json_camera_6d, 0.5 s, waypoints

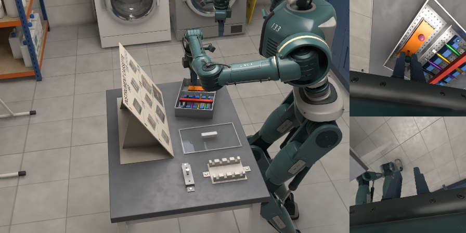R 214 -389 2178, 6 79 61, 17 -61 78, 26. L 81 -151 2003, 3 80 60, 22 58 -78, 12. Base. Camera 1968, -5 -80 -60
{"right": {"position": [0.214, -0.389, 2.178], "rotation": [-0.983, -0.061, 0.173, 0.175, -0.606, 0.776], "gripper": 0.026}, "left": {"position": [0.081, -0.151, 2.003], "rotation": [0.975, -0.158, 0.155, 0.219, 0.583, -0.783], "gripper": 0.012}, "base": [0.000, 0.000, 0.000]}

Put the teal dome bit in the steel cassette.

{"right": {"position": [0.214, -0.389, 2.178], "rotation": [-0.983, -0.061, 0.173, 0.175, -0.606, 0.776], "gripper": 0.026}, "left": {"position": [0.081, -0.141, 2.010], "rotation": [0.975, -0.158, 0.155, 0.219, 0.583, -0.783], "gripper": 0.000}, "base": [0.000, 0.000, 0.000]}
